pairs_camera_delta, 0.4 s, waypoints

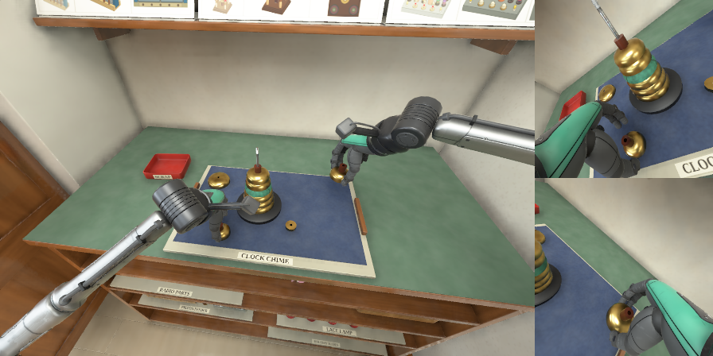R 188 -13 533, -11 74 66, -9 -67 74, 44, tips 16 18 124, 23 77 125, 6 78 125, -10 43 56, -22 42 51. L -118 114 518, 0 74 68, 5 68 -74, 59, tips 15 -10 124, 24 -84 125, 6 -84 125, -10 -41 66, -21 -39 60. Base. Camera 484, 1 -74 -68

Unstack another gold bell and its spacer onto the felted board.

R: position x=-68 y=+44 z=+27 rotation rx=+0.0 ry=-9.7 rz=-9.1 grip=-14 thumb thumb_x=+1 thumb_y=+29 thumb_z=-8 index index_x=-2 index_y=-16 index_z=-3 middle middle_x=+0 middle_y=-14 middle_z=-4 ring ring_x=+0 ring_y=+0 ring_z=+0 little little_x=+0 little_y=+0 little_z=+0 | L: position x=+21 y=-87 z=-18 rotation rx=-0.5 ry=+9.3 rz=-0.2 grip=+13 thumb thumb_x=+0 thumb_y=+7 thumb_z=+0 index index_x=+0 index_y=-7 index_z=+0 middle middle_x=+0 middle_y=-7 middle_z=+0 ring ring_x=+0 ring_y=+0 ring_z=+0 little little_x=+0 little_y=+0 little_z=+0 | base forward=+0 left=+0 turn_left=+0.0
